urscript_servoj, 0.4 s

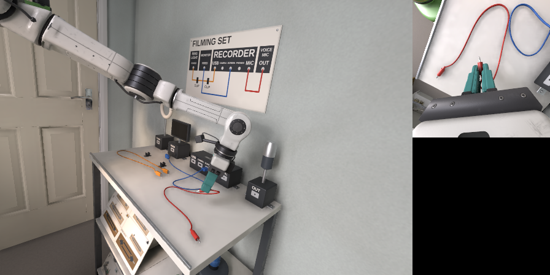R joints 12 65 81 42 -68 -95 -3, 770 -333 77, -19 24 -95, 78 63 0, 11. Torso joints 526. Base. Camera 354 -712 383, 69 68 -25, 72 -69 12
servoj([0.2156, 1.1352, 1.4089, 0.7296, -1.1788, -1.6609, -0.0592])
rq_move(226)
set_torso([0.526])
set_base([0.000, 0.000, 0.0000])

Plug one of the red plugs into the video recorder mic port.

servoj([0.2042, 1.1537, 1.4564, 0.7697, -1.1277, -1.6557, 0.2034])
rq_move(255)
